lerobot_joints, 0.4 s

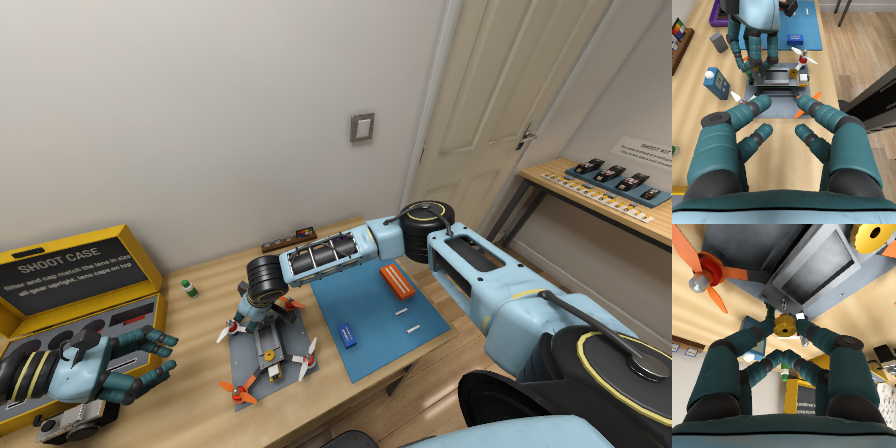R joints 77 22 -99 102 57 -62 -43, 468 37 906, 31 27 -91, -66 75 0, 17, tips 19 -16 130, 19 18 131, -19 5 127, -19 -7 128. L joints 56 81 -73 113 131 -57 9, 395 194 988, -2 -79 -62, -100 2 0, 26, tips 19 21 131, 19 -21 131, -19 -21 131, -19 21 131. Torso joints 748. Base. Camera 130 -33 1455, 67 -32 -67, -42 -91 0
{"right_j1.pos": 76.7, "right_j2.pos": 22.3, "right_j3.pos": -98.6, "right_j4.pos": 101.6, "right_j5.pos": 56.9, "right_j6.pos": -61.7, "right_j7.pos": -43.4, "right_grip.pos": 16, "right_thumb_x.pos": 18.5, "right_thumb_y.pos": -15.6, "right_thumb_z.pos": 130.4, "right_index_x.pos": 18.6, "right_index_y.pos": 18.0, "right_index_z.pos": 131.1, "right_middle_x.pos": -18.6, "right_middle_y.pos": 4.6, "right_middle_z.pos": 127.2, "right_ring_x.pos": -18.6, "right_ring_y.pos": -7.0, "right_ring_z.pos": 127.5, "left_j1.pos": 55.9, "left_j2.pos": 80.7, "left_j3.pos": -73.3, "left_j4.pos": 113.1, "left_j5.pos": 131.0, "left_j6.pos": -56.7, "left_j7.pos": 9.2, "left_grip.pos": 23, "left_thumb_x.pos": 18.6, "left_thumb_y.pos": 20.9, "left_thumb_z.pos": 131.2, "left_index_x.pos": 18.6, "left_index_y.pos": -20.9, "left_index_z.pos": 131.1, "left_middle_x.pos": -18.6, "left_middle_y.pos": -21.1, "left_middle_z.pos": 131.4, "left_ring_x.pos": -18.6, "left_ring_y.pos": 21.1, "left_ring_z.pos": 131.1, "t1.pos": 748.1, "forward.pos": 0.0, "left.pos": 0.0, "turn_left.pos": 0.0}

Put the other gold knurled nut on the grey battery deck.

{"right_j1.pos": 75.9, "right_j2.pos": 22.1, "right_j3.pos": -99.0, "right_j4.pos": 100.9, "right_j5.pos": 56.2, "right_j6.pos": -60.6, "right_j7.pos": -43.8, "right_grip.pos": 2, "right_thumb_x.pos": 18.5, "right_thumb_y.pos": -3.0, "right_thumb_z.pos": 125.7, "right_index_x.pos": 18.6, "right_index_y.pos": -3.0, "right_index_z.pos": 122.1, "right_middle_x.pos": -18.6, "right_middle_y.pos": -4.4, "right_middle_z.pos": 122.9, "right_ring_x.pos": -18.6, "right_ring_y.pos": 2.3, "right_ring_z.pos": 123.3, "left_j1.pos": 55.8, "left_j2.pos": 80.7, "left_j3.pos": -73.3, "left_j4.pos": 113.1, "left_j5.pos": 131.1, "left_j6.pos": -56.7, "left_j7.pos": 9.1, "left_grip.pos": 23, "left_thumb_x.pos": 18.6, "left_thumb_y.pos": 21.0, "left_thumb_z.pos": 131.3, "left_index_x.pos": 18.6, "left_index_y.pos": -20.6, "left_index_z.pos": 131.4, "left_middle_x.pos": -18.6, "left_middle_y.pos": -21.7, "left_middle_z.pos": 131.2, "left_ring_x.pos": -18.6, "left_ring_y.pos": 21.6, "left_ring_z.pos": 131.5, "t1.pos": 748.1, "forward.pos": -0.1, "left.pos": 0.0, "turn_left.pos": 0.0}
